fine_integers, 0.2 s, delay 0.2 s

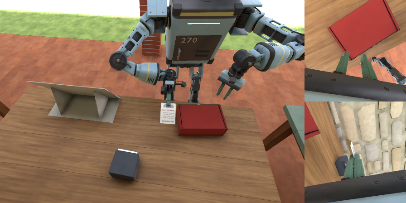R 474 -191 180, 100 -9 0, 0 -1 100, 0. L 435 92 206, 19 -20 -96, -72 -70 0, 30. Base. Camera 990 -275 867, -62 0 -79, 1 100 0
47425,-19071,18043,12559,11423,11459,12,43550,9201,20599,27664,-11647,3965,2965,0,0,0

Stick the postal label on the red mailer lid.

44597,-9754,16424,12361,11713,11771,50,43516,9200,20549,27683,-11658,3946,2965,6,8,1
